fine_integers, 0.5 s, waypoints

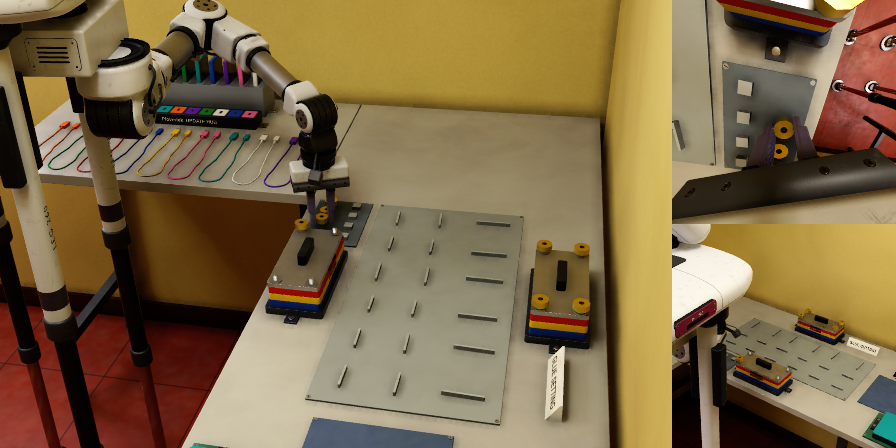R 568 128 21, 0 0 -100, -95 -30 0, 24. Base. Camera 827 -1415 929, -13 85 -51, 99 12 -4
56824,12768,2052,25305,-18584,-19,2434,0,0,0

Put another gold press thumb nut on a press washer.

57128,8633,9245,30122,-8808,-34,4,-23,3,0
